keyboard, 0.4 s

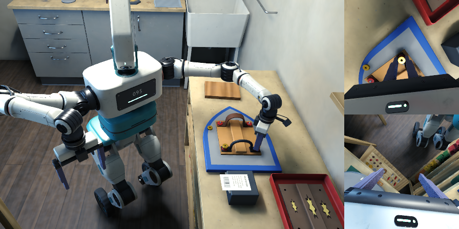R -288 824 601, 0 100 0, 79 0 62, 128. L 422 968 886, 0 100 0, -49 0 -87, 26. Base. Camera 1829, 2 66 75, 100 -2 0

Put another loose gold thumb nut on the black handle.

L> z13
